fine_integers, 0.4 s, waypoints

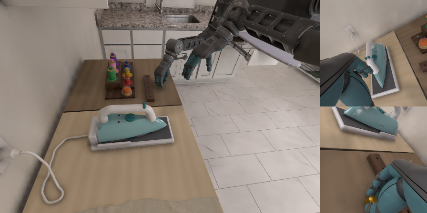R 411 -196 28, 0 0 -100, 91 42 0, 11, tips 15 32 124, 24 58 125, 7 59 125, -10 42 58. L 395 60 254, 0 0 -100, -100 0 0, 96, tips 15 12 123, 21 -106 124, 4 -106 125, -13 -107 122. Base. Camera 778 494 567, -34 -65 -68, -91 42 6
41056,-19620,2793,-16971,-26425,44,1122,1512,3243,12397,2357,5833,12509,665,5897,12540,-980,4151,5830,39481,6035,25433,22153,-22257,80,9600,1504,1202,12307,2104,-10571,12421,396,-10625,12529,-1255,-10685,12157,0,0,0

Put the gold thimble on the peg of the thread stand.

43866,-27034,6483,-16953,-26419,65,0,1555,3923,12286,2334,5530,12437,664,5684,12426,-980,4148,5931,39511,6017,25450,22154,-22257,84,9600,1509,1203,12308,2108,-10571,12422,398,-10625,12529,-1253,-10685,12156,-4,-6,-1
